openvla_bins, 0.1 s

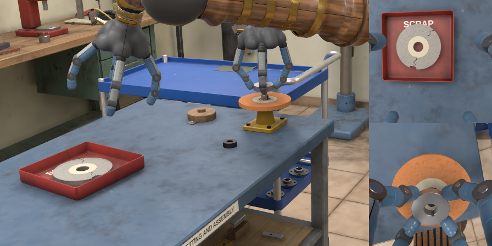R 225 -113 1752, 7 95 31, 99 -3 -16, 52, tips 0 -36 178, 36 0 178, 0 36 178, -36 0 178. L -173 -77 1473, -25 86 45, -6 -48 88, 169, tips 0 94 179, 95 0 179, 0 -94 179, -94 0 179. Camera 585, -8 -95 -31

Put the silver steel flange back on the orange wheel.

128 130 129 128 128 128 48 128 128 128 128 128 128 128 128 128 128 128 128 128 128 128 128 128 128 221 128 128 128 128 128 128 128 128 128 128 128 128
